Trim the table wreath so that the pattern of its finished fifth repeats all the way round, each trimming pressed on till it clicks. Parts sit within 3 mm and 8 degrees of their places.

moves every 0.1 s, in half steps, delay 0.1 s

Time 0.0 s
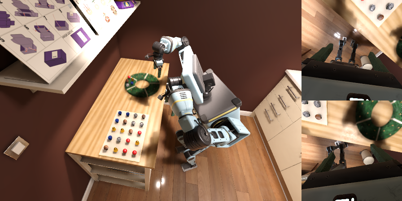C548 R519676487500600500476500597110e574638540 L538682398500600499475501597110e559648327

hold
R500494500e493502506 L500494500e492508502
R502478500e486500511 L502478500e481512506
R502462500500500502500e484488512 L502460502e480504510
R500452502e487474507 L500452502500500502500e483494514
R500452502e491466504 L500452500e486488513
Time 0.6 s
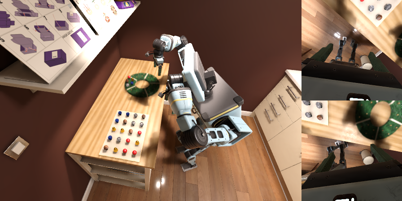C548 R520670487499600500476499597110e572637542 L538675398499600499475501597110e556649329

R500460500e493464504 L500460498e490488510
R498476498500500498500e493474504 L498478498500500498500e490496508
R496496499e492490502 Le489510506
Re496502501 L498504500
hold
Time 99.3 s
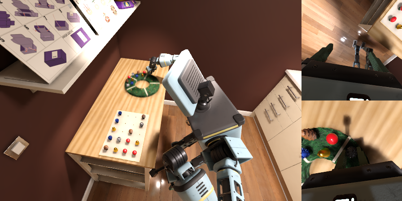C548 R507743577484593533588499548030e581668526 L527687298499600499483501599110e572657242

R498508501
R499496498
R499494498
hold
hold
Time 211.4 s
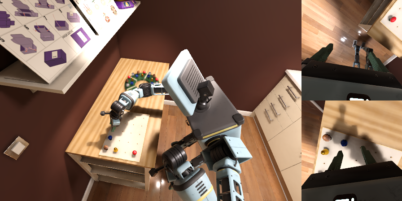C548 R435730387468594490466499594056e496694454 L526687299499600499483501599110e572658242

R484538472
R494526492498498501500
hold
hold
hold
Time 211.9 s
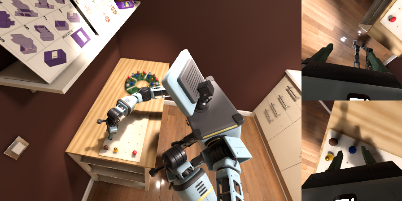C548 R431737379468594487460500592056e496695446 L526687299499600499483501599110e572658242

R500520500
R500540500
R500552500
R500550500
R500540500
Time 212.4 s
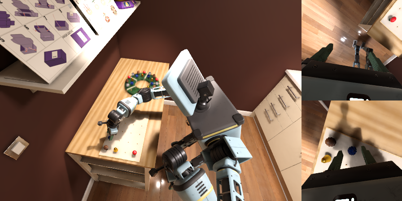C548 R431744379468594486460500592056e497698446 L526687299499600499483501599110e572658242

R500524500500500500460
R500514500500500500460
R500506500500500500460
R500502500500500500463
hold
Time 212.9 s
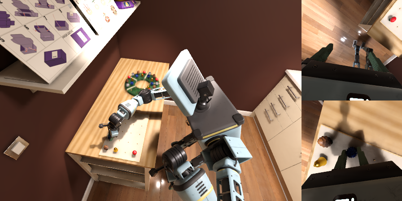C548 R431751379468594486460500592031e498701446 L526687299499600499483501599110e572658242

hold
R500496500
R500476500
R501450502
R504424509500502500500
R508412516500504500500
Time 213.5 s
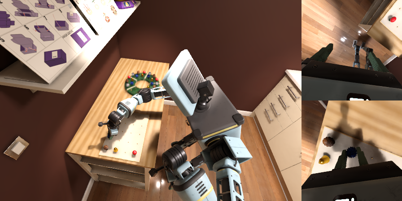C548 R431743380468594486460500592030e497699446 L526687299499600499483501599110e572658242

R514420533500506500500
R523440551499510498500e501486548
R530464574499516498500
R535486590502520499500
R539496597502522499500
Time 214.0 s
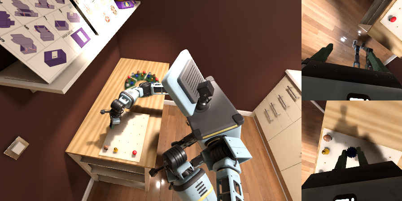C548 R437727393467594489470500595030e497693458 L526687299499600499483501599110e572658242

R540500599499524498500
R541502602499524498500
R541502602500522500500
R541504602500522500500
R540502600500524500500
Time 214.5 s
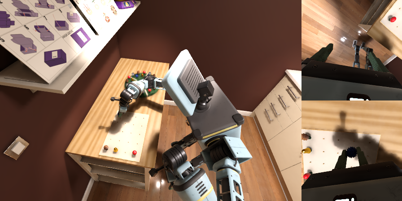C548 R448726420465594497490500600030e506695482 L526687299499600499483501599110e572658242

R540502600501524497500
R542502600501522497500
R541500602500522500500
R541502602500524500500
R540502600499524498500
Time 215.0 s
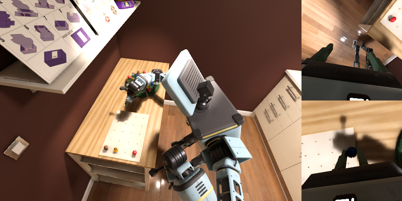C548 R459726448465594504512500599030e521693503 L526687299499600499483501599110e572658242

R542502600499524498500
R542500600500522500500
R541500602500522500500
R541502602499524498500
R541502602499524498500
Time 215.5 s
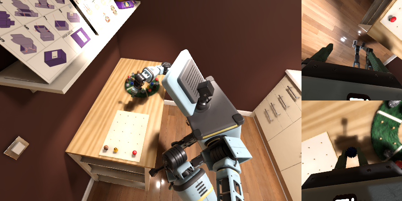C548 R470726475467594511533500594030e543685518 L526687299499600499483501599110e572658242

R540500600500522500500
R542500600500524500500
R542504600500524500500
R539508597500522500500
R533522582500518500500
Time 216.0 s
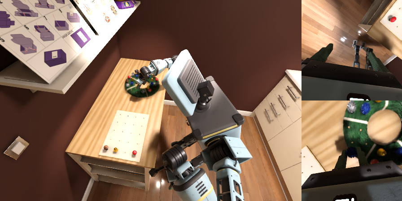C548 R481727503471594518553500585030e565672525 L527687299499600499483501599110e572658242

R526534563500514500500
R516544537500508500500
R506542517500504500500
R501526506
R500508500
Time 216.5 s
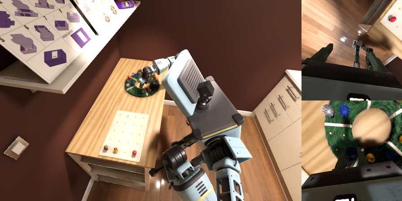C548 R486736514473594520560500580030e573666525 L526687299499600499483501599110e572658242

hold
hold
R500514500504500498500
R500526500505500497500
R499528498
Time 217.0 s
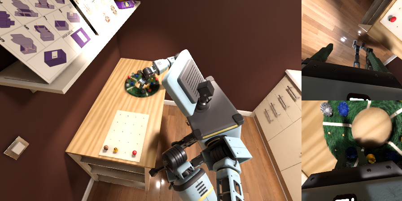C548 R486738514473594522560499580030e572666525 L527687299499600499483501599110e572658242

R498522501
R498522501
R500522500
R498520501
R498518501
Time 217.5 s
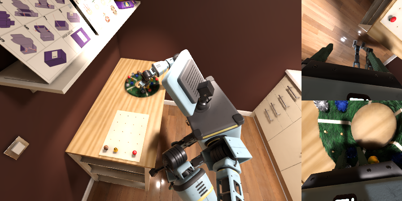C548 R486744514473594523560498580030e570668525 L527687299499600499483501599110e572658242

R496520502
R498518501499500498500
R498508501e501512502
R500498500e503510501
R500496500e500502500
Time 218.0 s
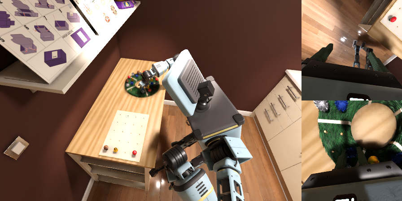C548 R486744514473594523560498580030e570669526 L527687299499600499483501599110e572658242

hold
hold
hold
R500496500500500500513
hold
hold
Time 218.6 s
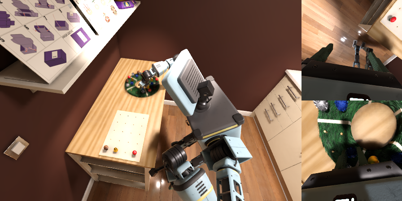C548 R486744514473594523560498580031e570669526 L526687299499600499483501599110e572657242

hold
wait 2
R500496500
R500476500
R501454497500500500513
R497440488500498500500
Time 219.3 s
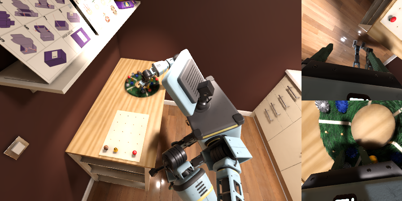C548 R486741514473594523560498580043e571669526 L526687299499600499483501599110e572657242

R490438476500496500500
R482452453500490500500
R472468429500484500500
R466484412501480502500
R461496403501478502500
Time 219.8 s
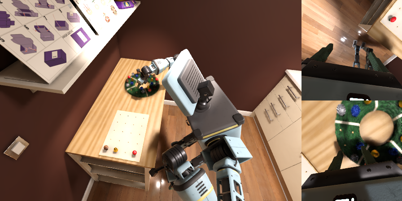C548 R482728504472594521554498584056e567670525 L527687299499600499483501599110e572657242

R460500397500478500500
R460500397500478500500
R460500397499478503500
R460500397499478503500
R460498397501478502500
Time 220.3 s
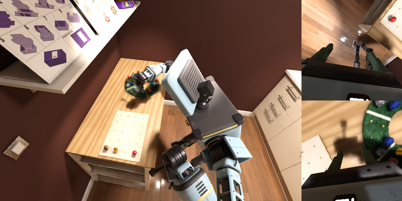C548 R472727477467593514536499593056e547683520 L526687299499600499483501599110e572657242

R460498400501478502500e418534451
R460500400499478503500
R461498399499478503500
R463500398500478500500
R460500397500478500500
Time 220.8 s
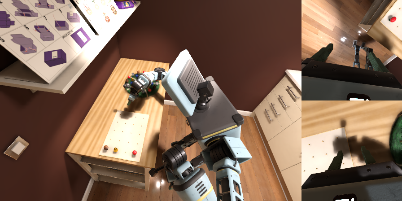C548 R461727450463593507517499599056e525693506 L526687299499600499483501599110e572658242

R460500397499478503500
R461498399499476503500
R461498399499476503500
R461500399499478503500
R461500399499478503500
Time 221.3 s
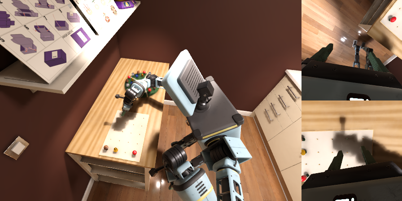C548 R451727422462593498495500600056e509697486 L527687299499600499483501599110e572658242

R460498397501478502500
R461498399501478502500
R463500398498478501500
R461498399498478501500
R461500399499478503500
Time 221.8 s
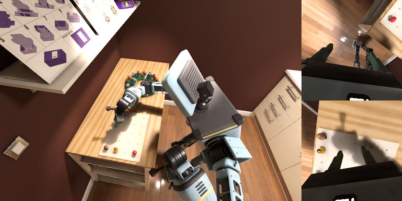C548 R440728394462592491475500597056e499695463 L526687299499600499483501599110e572658242

R461504399499478503500
R462510400499478503500
R465520406499480503500
R469530419499484503500
R479538448498488501500
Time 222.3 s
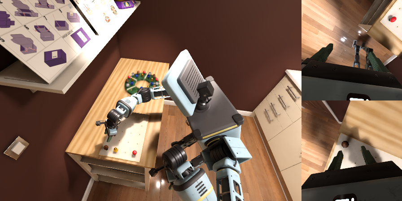C548 R430730367464592483456500590056e495691437 L526687299499600499483501599110e572658242

R488538475498494501500
R494526492
hold
hold
hold
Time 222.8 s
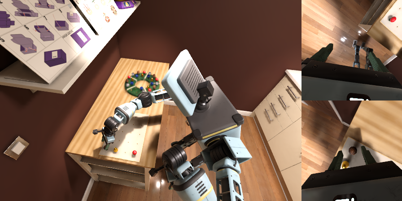C548 R428737359464591480451500587056e497693428 L526687299499600499483501599110e572658242

R499518503
R499538503
R501552502
R500552500
R499540498
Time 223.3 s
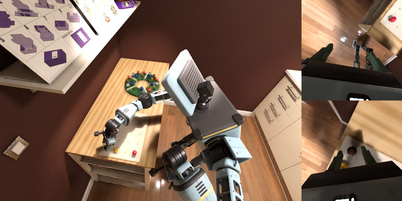C548 R428745360465591480451500587056e497696429 L526687299499600499483501599110e572658242

R499526498500500500460
R500512500500500500460
R500506500500500500460
R500502500500500500460
hold
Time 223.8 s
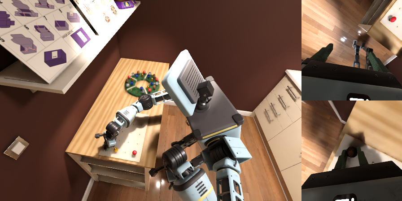C548 R428750360464591480451500587030e498699428 L527687299499600499483501599110e572658242

hold
R500496500
R500476500
R501448502e496484506
R504422509
R508410521500504500500
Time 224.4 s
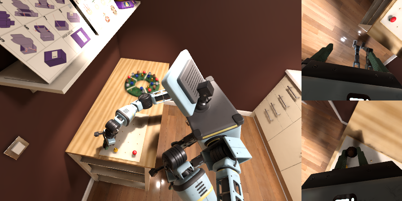C548 R428743360465591480451500587030e498697428 L526687299499600499483501599110e572658242

R512420539500508500500
R519440557500512500500
R525466579500516500500
R531486594499520498500
R534500606499520498500e513524598
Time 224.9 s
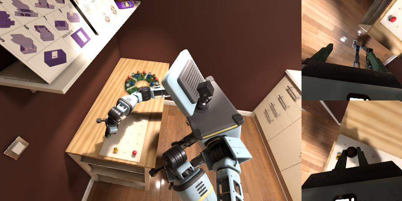C548 R432726375462591484461500592030e495691443 L526687299499600499483501599110e572658242

R535502608501522497500
R535504608502522499500
R535504608500522500500
R533504608499522498500
R534504610499522498500
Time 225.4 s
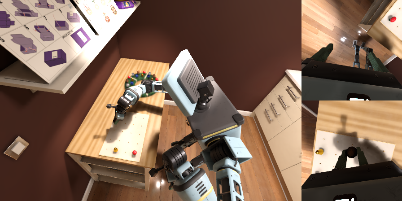C548 R442726404459591492480500598030e501696469 L526687299499600499483501599110e572658242

R535504608500522500500
R535502608502524499500
R535502608501524497500
R534502606499522498500
R535502608500522500500
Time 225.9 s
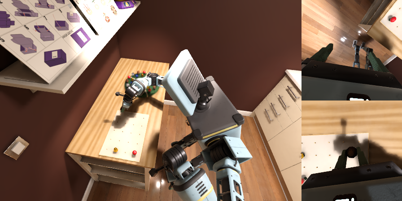C548 R451726433459591501501500600030e513695492 L526687299499600499483501599110e572658242

R535502608500522500500
R535500608499522498500
R535500608499522498500
R535502608500522500500
R535502608500522500500
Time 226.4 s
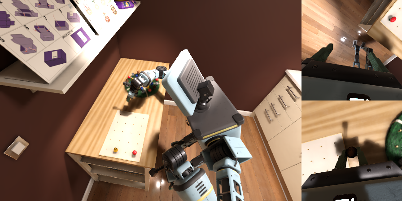C548 R460726462460591509522500598030e531690511 L526687299499600499483501599110e572658242

R534500606500522500500
R534500606499522498500
R535502608500522500500
R535506603500522500500
R530520588500518500500
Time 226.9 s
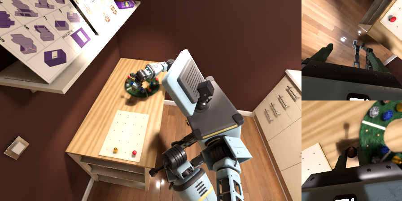C548 R470727491462591517541500591030e553679523 L526687299499600499483501599110e572658242

R522536567500514500500
R513546540502510499500
R505544520
R501528506
R501508502498500501500
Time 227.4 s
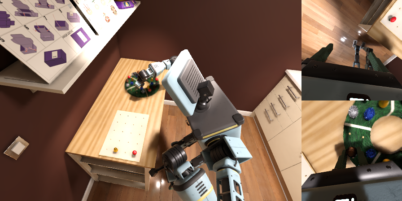C548 R474736504465591521549499587030e562674525 L526687299499600499483501599110e572658242

hold
hold
R497512499504500498500
R497524499505500497500
R498528501
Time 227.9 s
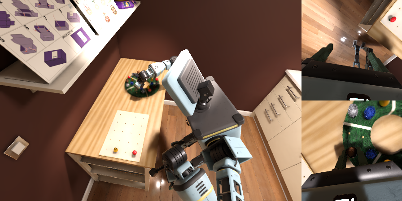C548 R474738504465591521549499587030e562674525 L527687299499600499483501599110e572658242

R501524502502500499500
R500522500
R500524500
R496526502
R496518502
